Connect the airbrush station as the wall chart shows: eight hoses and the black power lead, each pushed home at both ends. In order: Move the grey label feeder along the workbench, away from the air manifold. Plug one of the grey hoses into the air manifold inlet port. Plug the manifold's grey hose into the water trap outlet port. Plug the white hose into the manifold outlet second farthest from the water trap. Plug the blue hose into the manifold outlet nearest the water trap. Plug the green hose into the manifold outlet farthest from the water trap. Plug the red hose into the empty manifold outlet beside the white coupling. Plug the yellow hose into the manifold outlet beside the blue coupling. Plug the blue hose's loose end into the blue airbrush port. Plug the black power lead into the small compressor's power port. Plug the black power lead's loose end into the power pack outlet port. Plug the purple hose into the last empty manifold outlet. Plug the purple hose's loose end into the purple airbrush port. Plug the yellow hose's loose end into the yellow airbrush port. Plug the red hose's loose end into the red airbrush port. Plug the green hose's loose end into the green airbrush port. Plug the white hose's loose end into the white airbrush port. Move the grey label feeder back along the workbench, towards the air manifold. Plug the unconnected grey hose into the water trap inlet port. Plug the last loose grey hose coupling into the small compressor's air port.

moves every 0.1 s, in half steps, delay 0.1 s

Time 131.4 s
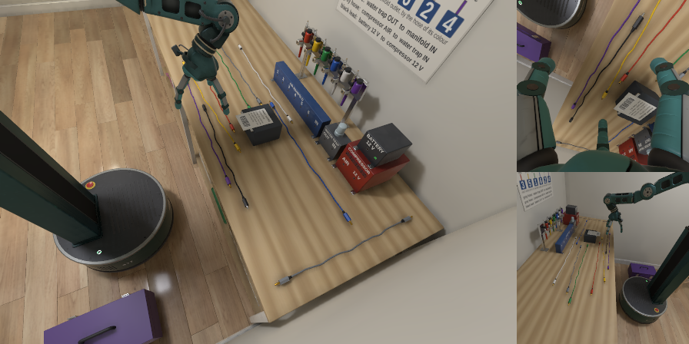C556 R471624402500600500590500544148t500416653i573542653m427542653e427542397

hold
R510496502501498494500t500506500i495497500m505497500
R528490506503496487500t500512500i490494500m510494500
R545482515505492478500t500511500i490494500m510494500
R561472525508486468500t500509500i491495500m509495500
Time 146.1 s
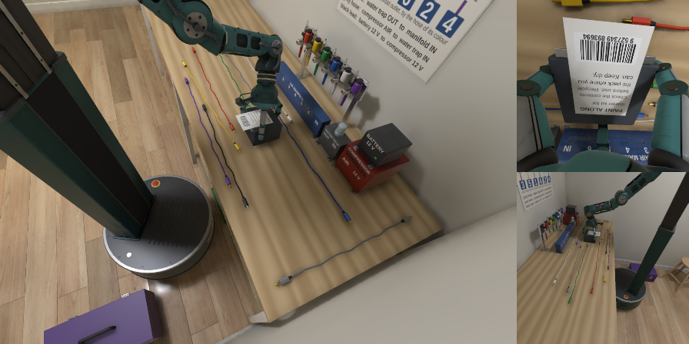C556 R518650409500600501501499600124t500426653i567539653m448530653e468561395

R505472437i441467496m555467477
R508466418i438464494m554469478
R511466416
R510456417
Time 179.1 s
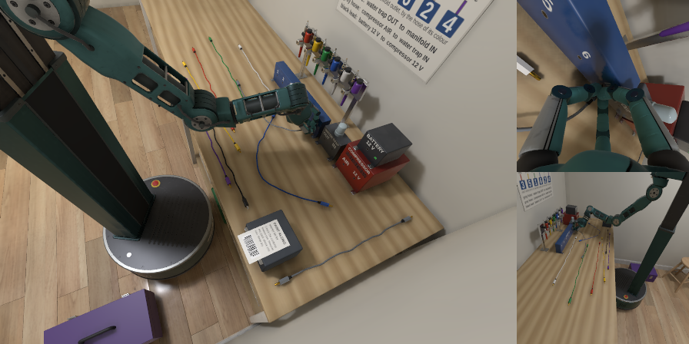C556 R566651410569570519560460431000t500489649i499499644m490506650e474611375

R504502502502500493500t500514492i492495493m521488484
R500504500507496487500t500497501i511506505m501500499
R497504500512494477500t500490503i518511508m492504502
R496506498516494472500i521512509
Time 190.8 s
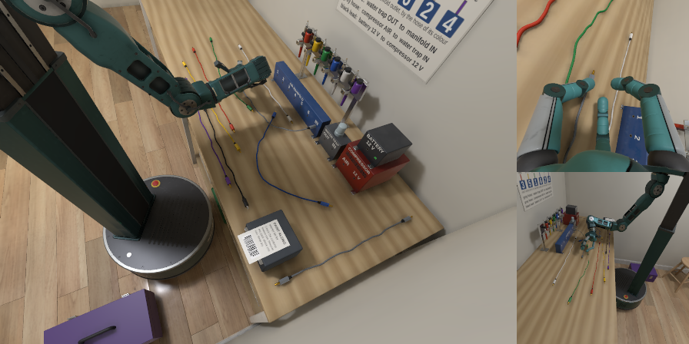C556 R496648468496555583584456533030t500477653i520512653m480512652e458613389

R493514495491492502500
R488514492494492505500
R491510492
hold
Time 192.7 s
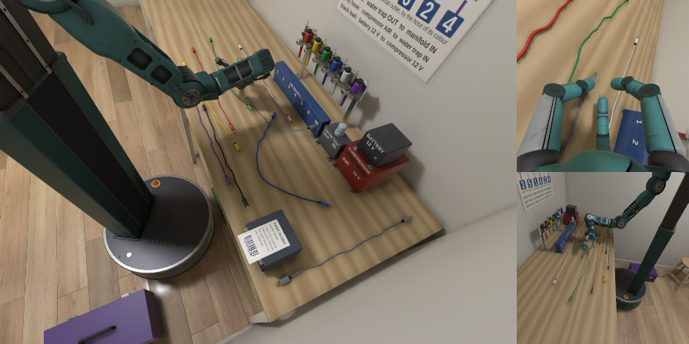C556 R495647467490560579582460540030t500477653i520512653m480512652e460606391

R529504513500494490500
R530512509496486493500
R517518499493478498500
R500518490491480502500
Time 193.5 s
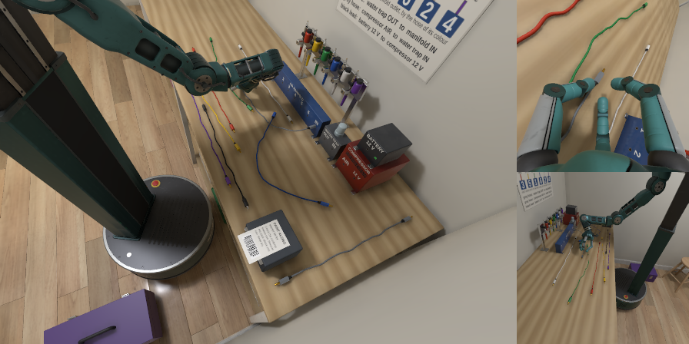C556 R497651466479564574574461555030t500477653i520512653m480512652e468599397

hold
hold
hold
hold
R497516518t500503499i497498499m503498499
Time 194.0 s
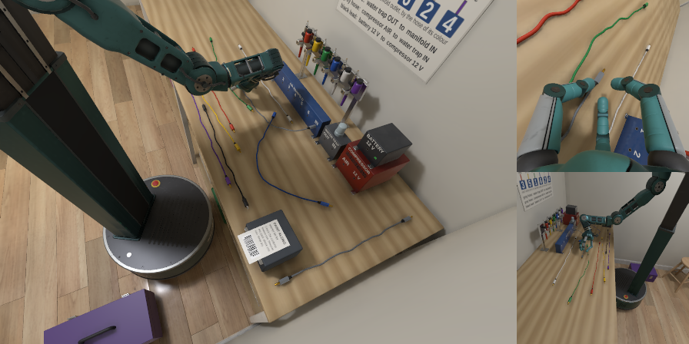C556 R497651466479564574574461555030t500477653i520512653m480512652e468599397

R493530536t500510496i488493494m512493494
R492534540t500503499i496498499m504498499
R495528535t500509497i489494495m511494495
R496520524t500496502i505503503m495503503
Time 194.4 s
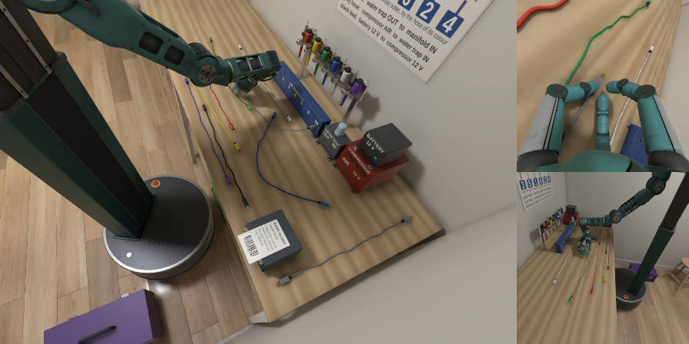C556 R496657473479564574574462555015t500483650i513508650m487508650e470595401

R496512514t500498502i504502503m496502503
R498510504t500498501i502501502m498501502
R500508500t500506497i492496496m508496496
R500508500t500498502i501501501m499501501
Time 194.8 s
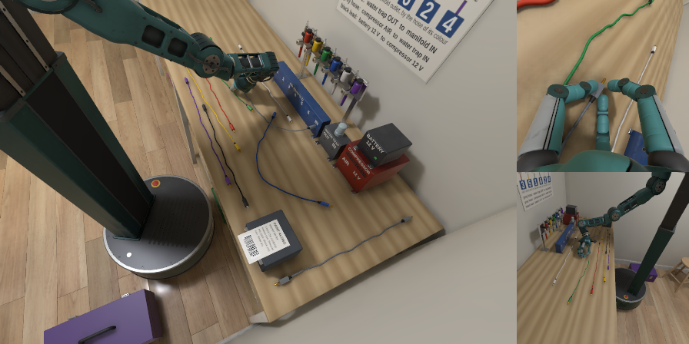C556 R495659476479564574574461555016t500484651i514508651m486508651e472590405

hold
Rt500494504m495503503
Rt500495502i499500501m497502501
R500506500t500496501i496498500m498501501
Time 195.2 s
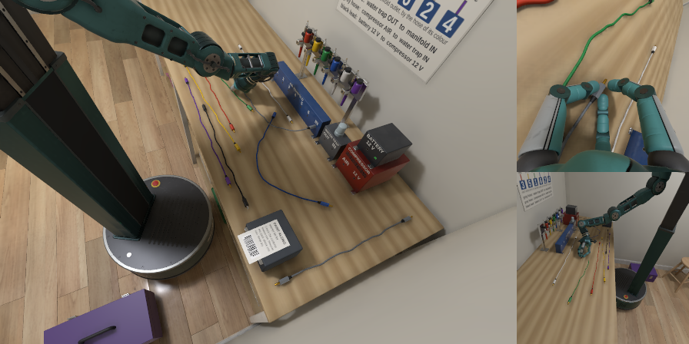C556 R495659476479564574574461555017t500485651i516509653m486508652e473589406

Ri495497500
Ri495497500
Rt500505498i491495495m508495496
Rt500519490i475485480m526485482
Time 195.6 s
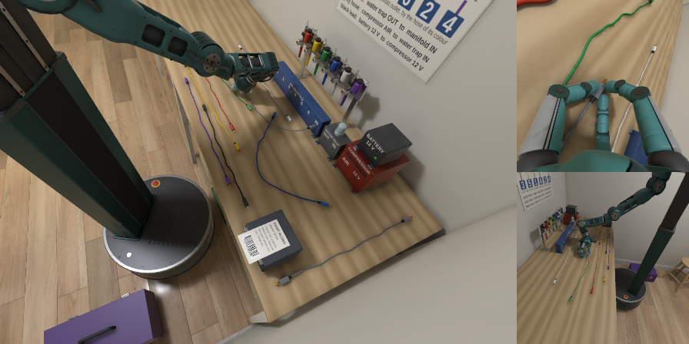C556 R495660476479564574574461555013t500484651i510506653m486508652e473589406

Rt500531479i465480463m538478465
Rt500532476i468482464m537479462
Rt500529478i471483469
Ri471483469
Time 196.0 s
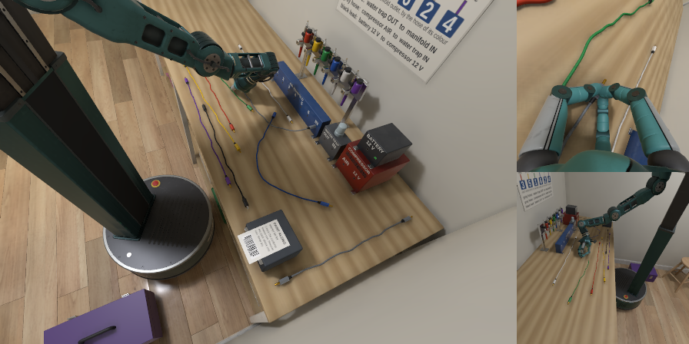C556 R495660476479564574574461555000t500490648i501501645m490506650e473589406

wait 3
R506488501500502500500
R514470501500506500500
R529448497500512497500t500527480i473485472m535480465
R540438486501518494500t500522485i478487479m530483473
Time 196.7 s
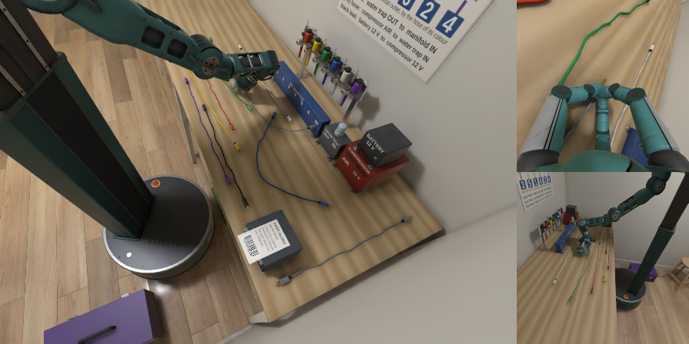C556 R497657476480564574575461553000t500490649i501500645m490506650e472591404

R553434473504528492500t500521486i479488481m529483475
R562434462504534489500t500524483i476486476m532481469
R567436453506538488500t500527480i473484471m535480464
R568440447507542489500t500529478i472484468m537479461
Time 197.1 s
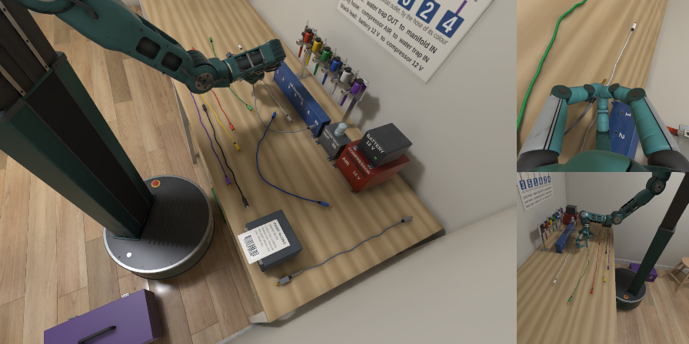C556 R508644471498564577581456539000t500490649i501500645m490506650e468599397

R563446438508542491500i472484469
R558448432506542492500
R552454424505542493500
R547462418503542495500
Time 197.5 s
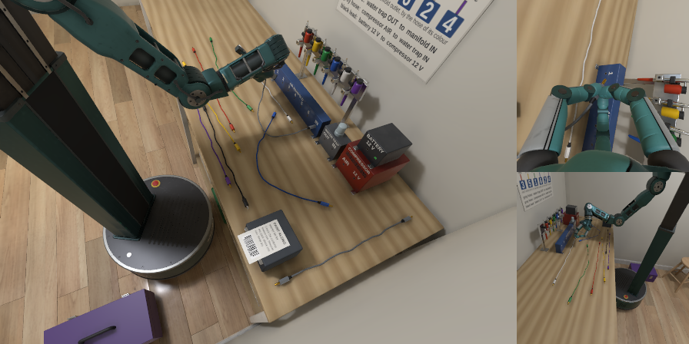C556 R522631459526560576585449511000t500490649i501500645m490506650e465605388

R543474411500540497500
R541486407499540498500
R541498407498540501500t500527480i473485472m535480465
R539510406497538503500t500522485i478487479m530483473
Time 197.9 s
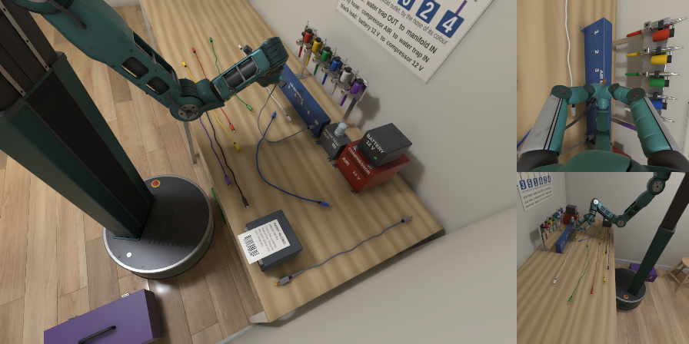C556 R532625440549559565583447485000t500490649i501500645m490506650e462609380

R542518406497538505500t500519488i481489483m527484477
R542526409497538505500
R543536413498540504500
R543544416500540503500
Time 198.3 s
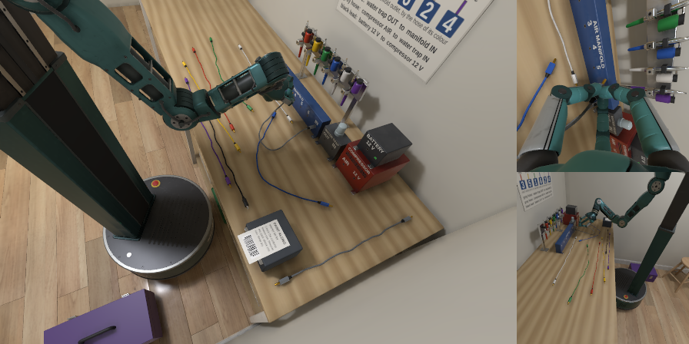C556 R541629420562561548578449464000t500490649i501500645m490506650e460611373

R542550419500538503500t500521486i479488481m529483475
R542554422501536502500t500524483i476486476m532481469
R542556427501534502500t500527480i473484471m535480464
R542554437500530500500t500529478i472484468m537479461
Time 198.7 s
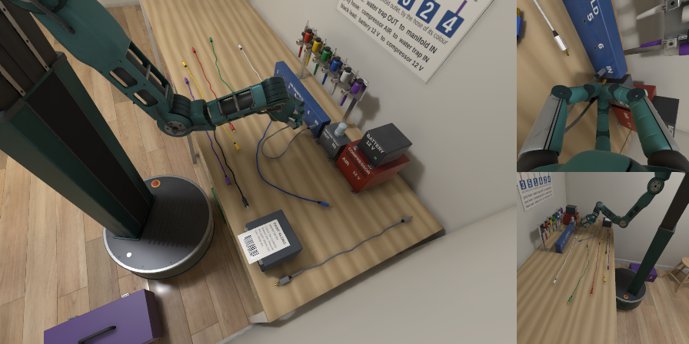C556 R551639402572563530566451443000t500490649i501500645m490506650e458612369

R545544453498524501500i472484469
R544536469498518501500
R541524487500512500500
R534514501500506500500
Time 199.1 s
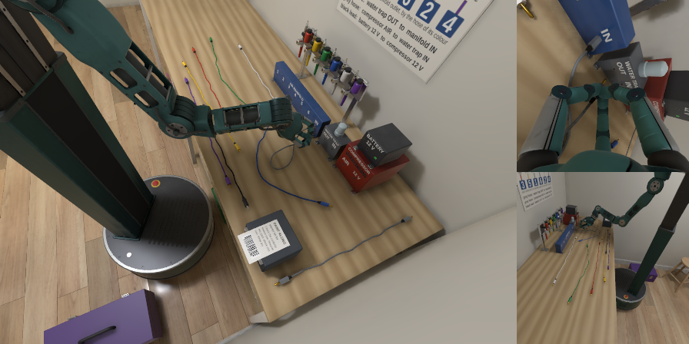C556 R560649391575564516555452432000t500490649i501500645m490506650e461610367

R519504505
R507500502t500524483i476486476m533481469
Rt500520488i481489483m527484477
Rt500519488
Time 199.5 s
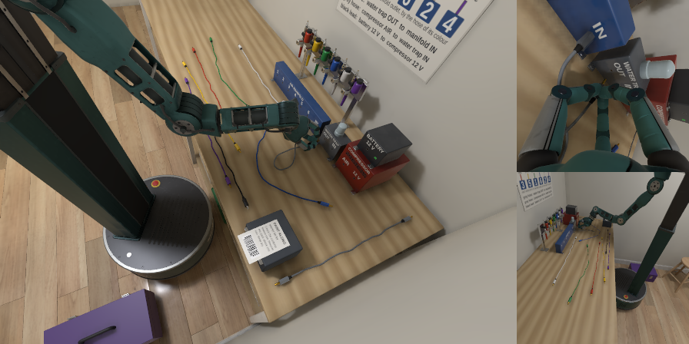C556 R565651391576564514554452431000t500490649i501500645m490506650e465608367

hold
Rt500520487m528484476
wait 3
R511500507498502501500
R523502512497504503500
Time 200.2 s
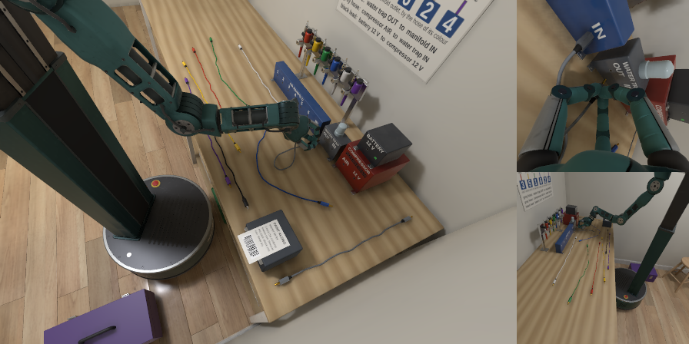C556 R565651391576564514554452431000t500490649i501500645m490506650e465608367

R523500512
R515500506
R511500504
R511498504
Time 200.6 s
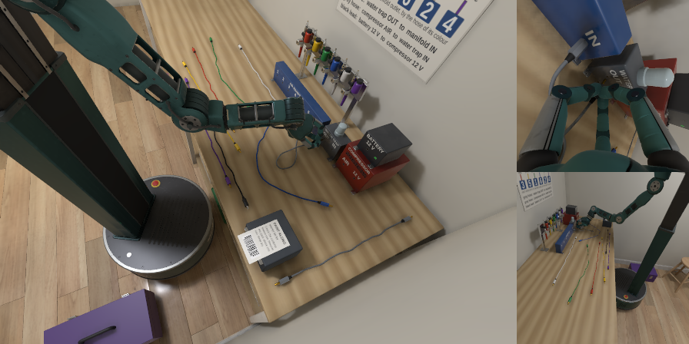C556 R569651393575565512553451431000t500490649i501500645m490506650e469606369

R509500505
R508500504
R508500504
R508498504t500524484i477487478m531482471
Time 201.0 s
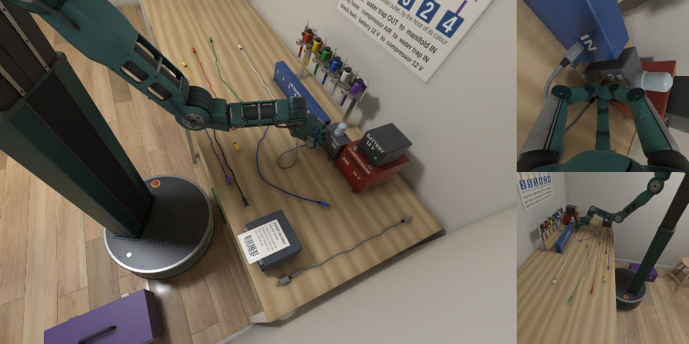C556 R571651394575565512553451431000t500490649i501500645m490506650e471604369

Rt500527481i474485473m535480466
Rt500530478i471483468m537478461
hold
hold
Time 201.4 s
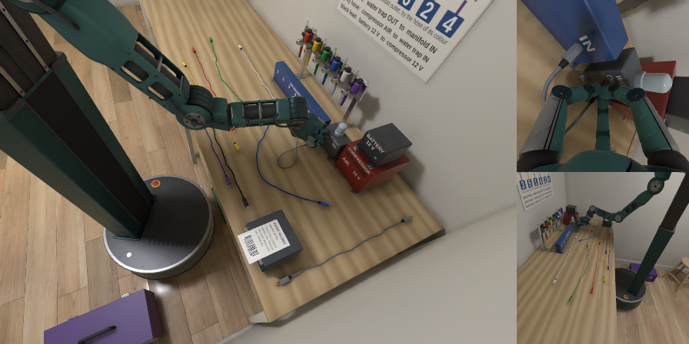C556 R571651394575565512553451431000t500490649i500500645m490506650e471604370

R511498504
R516498507
R520496509
R520494509
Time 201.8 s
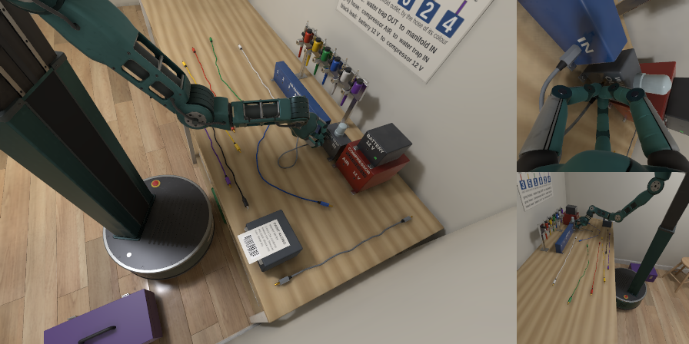C556 R572651395575565512553451431000t500490649i500500645m490506650e473603370

R523494509
R524494511i472484469
R526496513
R523498512
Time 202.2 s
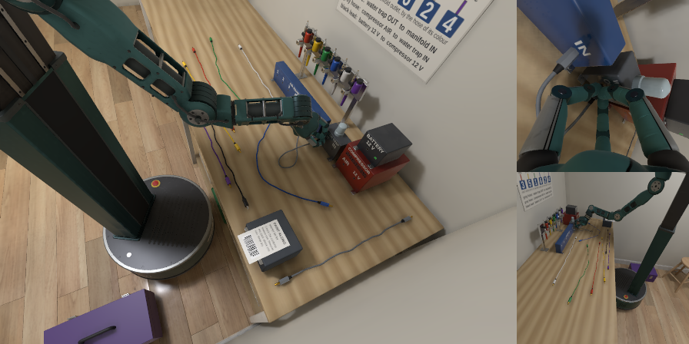C556 R573651395575566512553452431000t500489649i499500645m490506650e475601370

R523496509
R526496510
hold
hold
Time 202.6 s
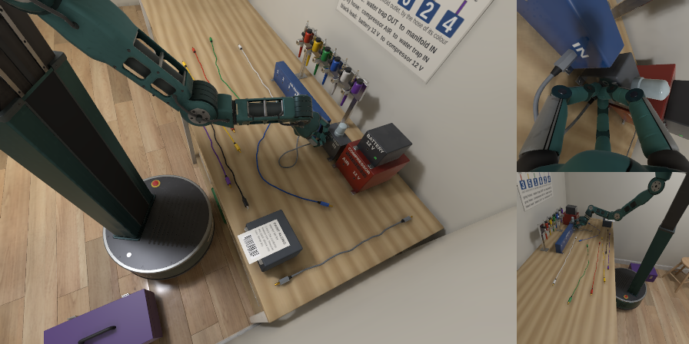C556 R574651395575566512553452431000t500489649i498499644m490506650e475601370

R511498504t500530478i474485470
R500500500t500521485i483490482m529483474
R496500498t500503497i503502500m509495493
R493498498t500489503i519511507m492505502
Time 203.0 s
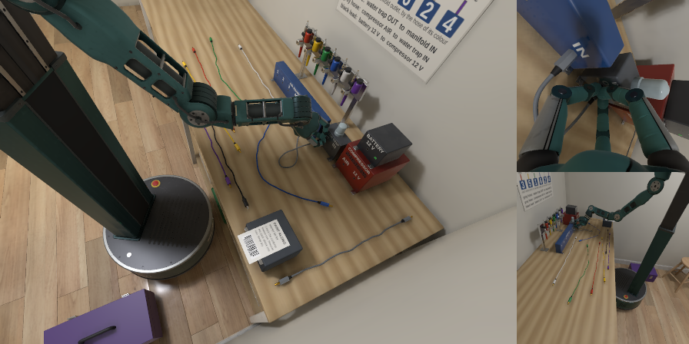C556 R574651395575564512553451431000t500489649i499499645m490506650e474602370

R489498496t500488504i523513508m489506503
R485496494i525514509
R477488488i522513506
R464478481i517510504m498501500
